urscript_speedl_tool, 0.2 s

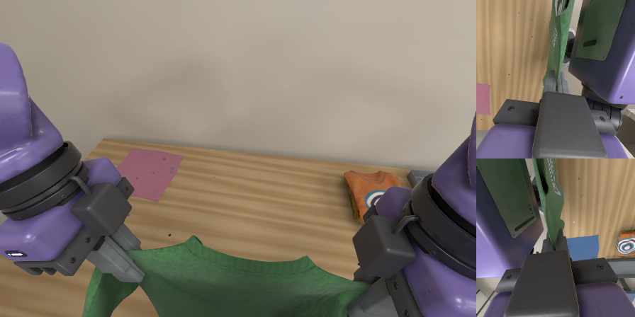R 129 269 66, -15 99 -8, 13 10 99, 7. L -123 270 102, 29 95 -14, -16 -10 -98, 6. Base. Head 8 44. Camera 681, 0 69 72, 100 0 0

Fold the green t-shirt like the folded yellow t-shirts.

speedl(in_tool([-0.006, 0.052, 0.026, 0.05, 0.01, 0.01]), a=5) # right
rq_move(236) # right
speedl(in_tool([-0.007, -0.054, 0.027, 0.00, 0.00, 0.00]), a=5) # left
rq_move(254) # left
set_base([0.000, 0.000, 0.00])
set_head([0.00, 0.00])
